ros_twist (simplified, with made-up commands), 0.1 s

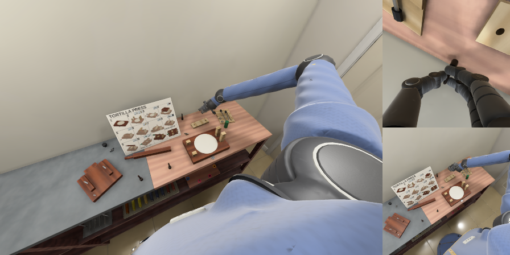R 836 -589 953, 66 -24 -71, -8 92 -38, 0, tips 0 -10 176, 15 5 176, -15 11 178. Base. Head -30 49. Camera 125 -49 1705, 57 -32 -76, -50 -87 0

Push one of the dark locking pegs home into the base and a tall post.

twist: {linear: {x: -0.126, y: 0.084, z: 0.063}, angular: {x: -0.52, y: 0.60, z: 0.38}}
gripper: {position: 0.000}
thumb: {thumb_x: 0.000, thumb_y: 0.000, thumb_z: 0.000}
index: {index_x: 0.000, index_y: 0.000, index_z: 0.000}
middle: {middle_x: 0.000, middle_y: 0.000, middle_z: 0.000}
cmd_vel: {linear: {x: 0.001, y: 0.000}, angular: {z: 0.01}}
head: {pan: 0.00, tilt: 0.00}
